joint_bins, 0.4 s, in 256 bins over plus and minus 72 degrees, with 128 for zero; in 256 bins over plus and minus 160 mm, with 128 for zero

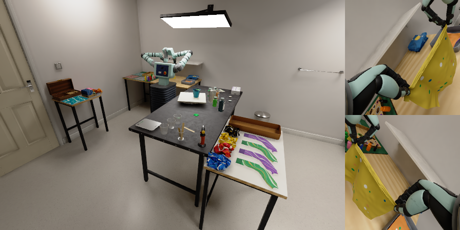R joints 133 46 -83 120 115 -89 119, 386 34 1102, -3 0 -100, 96 26 -3, 0, tips 12 29 105, 18 39 105, 4 41 105. L joints 152 104 -116 141 116 -79 76, 378 238 1097, -3 1 -100, -98 21 3, 0, tips 12 -33 105, 18 -41 105, 4 -39 106. Torso joints 209. Base. Camera -2154 -1458 1615, 76 46 -45, 52 -86 0

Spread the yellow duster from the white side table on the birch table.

118 126 124 125 118 132 124 1 128 128 128 128 128 128 128 128 128 112 120 124 123 112 148 115 0 128 128 128 128 128 128 128 128 128 128 128 128 128
